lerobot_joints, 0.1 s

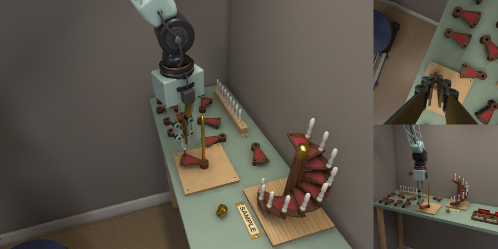R joints 2 49 102 0 29 -107, 815 -25 106, 0 0 -100, 97 26 0, 8. Torso joints 270. Base. Camera 697 -617 652, 17 76 -63, 96 -27 -7
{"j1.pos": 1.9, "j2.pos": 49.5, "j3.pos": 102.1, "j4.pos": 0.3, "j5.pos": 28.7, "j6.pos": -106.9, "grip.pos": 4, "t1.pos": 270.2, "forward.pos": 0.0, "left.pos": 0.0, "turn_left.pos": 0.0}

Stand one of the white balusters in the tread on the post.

{"j1.pos": 1.8, "j2.pos": 50.3, "j3.pos": 102.1, "j4.pos": 0.3, "j5.pos": 27.8, "j6.pos": -106.9, "grip.pos": 0, "t1.pos": 270.2, "forward.pos": 0.0, "left.pos": 0.1, "turn_left.pos": 0.0}
